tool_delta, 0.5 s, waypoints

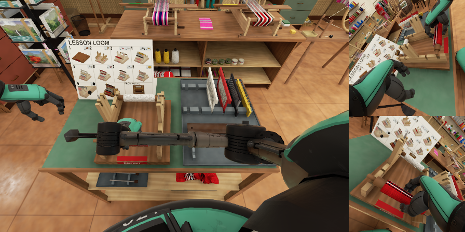R -164 497 278, -3 100 -1, 1 1 100, 33, tips 15 22 124, 24 69 125, 7 70 125, -10 43 55, -22 42 50. L -425 421 336, 0 100 0, -78 0 -63, 44, tips 15 -17 124, 24 -76 125, 6 -77 125, -10 -40 66, -21 -39 60. Base. Head -20 51. Camera 1428, 1 79 62, 100 -1 0

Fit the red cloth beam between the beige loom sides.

R500499503500500500485t502514497i498493498m500492498r500500500l500500500 L500500500500500500501t500500500i500500500m500500500l500500500 B500500500 E500500
